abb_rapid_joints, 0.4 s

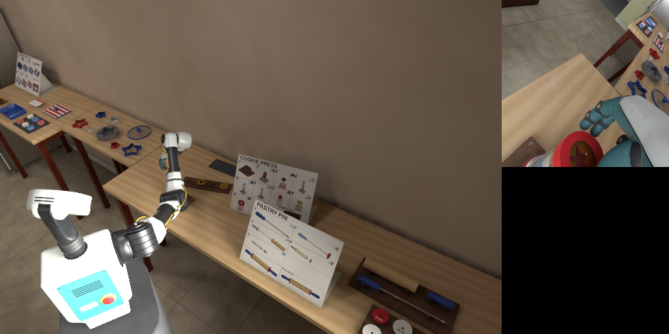R joints 58 29 62 48 -98 -47, 603 -404 233, 0 -1 -100, 74 67 -1, 69, tips 15 5 124, 24 89 126, 6 89 125, -10 40 66, -22 39 59. Torso joints 441. Base. Camera -851 -254 1380, 71 -29 -64, -42 -91 -6
MoveAbsJ [57.6,28.9,62.0,48.0,-98.2,-46.8], vmax, fine, tool0;
g_MoveTo 69.4;
Set_thumb [15.4,4.7,124.3];
Set_index [23.8,88.9,125.5];
Set_middle [5.8,89.2,125.3];
Set_ring [-9.9,40.0,66.1];
Set_little [-21.7,39.0,59.3];
Set_torso [440.8];
Set_base [0.0,0.0,0.0];

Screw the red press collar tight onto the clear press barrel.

MoveAbsJ [63.8,28.1,51.6,48.8,-101.4,-59.7], vmax, fine, tool0;
g_MoveTo 69.0;
Set_thumb [15.3,4.3,124.4];
Set_index [23.7,89.0,125.6];
Set_middle [5.8,89.0,125.3];
Set_ring [-9.9,40.0,65.7];
Set_little [-21.5,39.0,59.4];
